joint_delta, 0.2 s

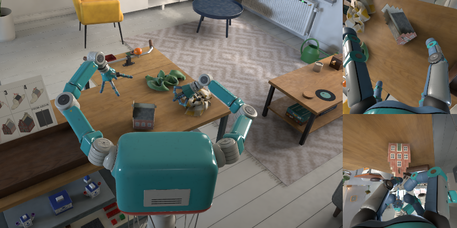R joints 75 49 -47 85 113 -70 -86, 539 -87 188, 3 75 -66, -69 49 53, 6, tips 0 0 123, 19 0 91, 0 20 91, -20 0 91. L joints 91 58 -53 70 -71 92 -137, 574 233 256, 11 -45 -89, -99 -12 -6, 126, tips 0 73 123, 96 0 109, 0 -73 123, -94 0 110. Torso joints 340. Base. Camera -973 120 1348, 76 -10 -64, -8 -100 6

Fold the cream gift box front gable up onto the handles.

done
